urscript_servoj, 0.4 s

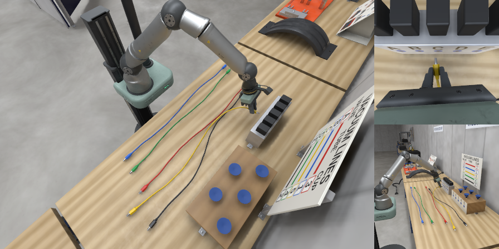R joints -30 40 -11 86 0 34 17, 662 233 68, 37 3 -93, 9 -100 0, 16. Torso joints 482. Base. Camera 793 -344 822, -37 34 -86, 74 67 -6
servoj([-0.5206, 0.6900, -0.1858, 1.5050, 0.0080, 0.5893, 0.3039])
rq_move(219)
set_torso([0.482])
set_base([0.000, 0.000, 0.0000])

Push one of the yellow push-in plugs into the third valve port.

servoj([-0.5435, 0.7302, -0.2289, 1.4548, 0.0135, 0.6147, 0.3895])
rq_move(254)
